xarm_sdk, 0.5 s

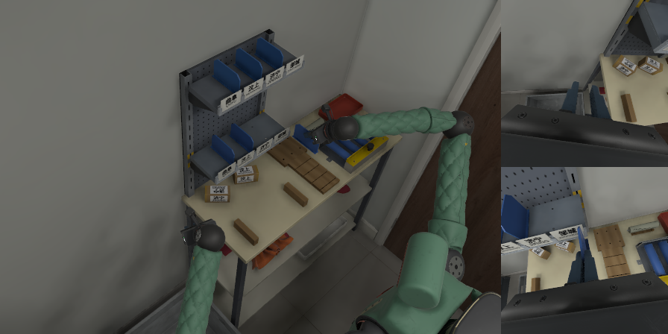R 730 -204 333, 70 0 -71, 0 -100 0, 3. L 731 368 248, 68 -18 -71, -26 -97 0, 22. Base. Camera 9 920 1656, 43 -48 -76, -68 -73 8
right.set_servo_cartesian([730.3, -204.0, 332.8, -179.9, -44.8, -0.1])
right.set_gripper_position(22)
left.set_servo_cartesian([731.5, 367.7, 247.9, 179.9, -45.1, -14.8])
left.set_gripper_position(173)
base.move(0.0, 0.0, 0.0)

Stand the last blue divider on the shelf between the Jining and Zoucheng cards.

right.set_servo_cartesian([789.3, -124.0, 382.9, -179.8, -44.9, -0.2])
right.set_gripper_position(0)
left.set_servo_cartesian([731.5, 368.5, 247.6, 179.8, -45.1, -14.8])
